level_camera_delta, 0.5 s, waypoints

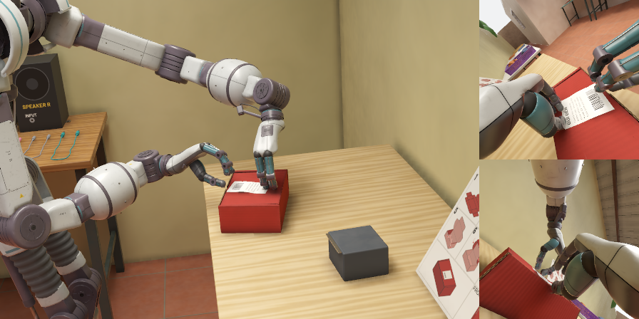R -104 706 1782, 74 47 -48, 49 -87 -9, 25, tips 19 32 153, 30 77 154, 6 77 154. L 23 721 1747, 6 100 -3, 17 2 99, 16, tips 24 -43 151, 30 -77 153, 5 -81 154. Base. Camera 823, -3 35 94, 100 8 0

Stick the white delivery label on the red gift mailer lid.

R503501499500500500493t502506500i500499500m500500500 L502508502500500500511t497508502i500496501m500500500
